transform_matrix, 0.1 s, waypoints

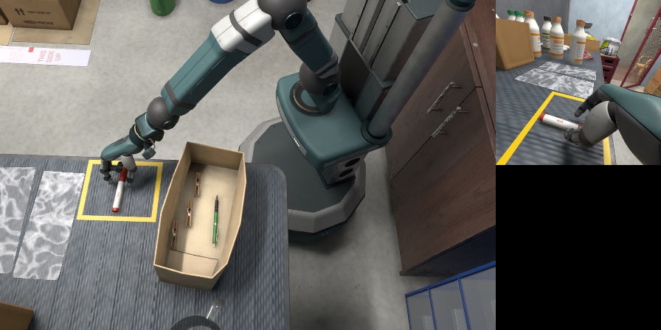R 661 76 771, 27 45 -85, 86 -52 -1, 17, tips 15 24 124, 15 69 126, 7 43 70. Camera 544 571 1745, -20 -39 -90, -93 37 4
matrix: 0.443 0.857 0.265 0.661 0.728 -0.516 0.452 0.076 0.524 -0.007 -0.852 0.771; gripper: 0.017; thumb: 0.015 0.024 0.124; index: 0.015 0.069 0.126; middle: 0.007 0.043 0.070

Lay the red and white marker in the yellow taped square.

matrix: 0.441 0.858 0.264 0.639 0.729 -0.514 0.453 0.075 0.524 -0.007 -0.852 0.831; gripper: 0.020; thumb: 0.015 0.022 0.124; index: 0.015 0.071 0.126; middle: 0.006 0.043 0.073
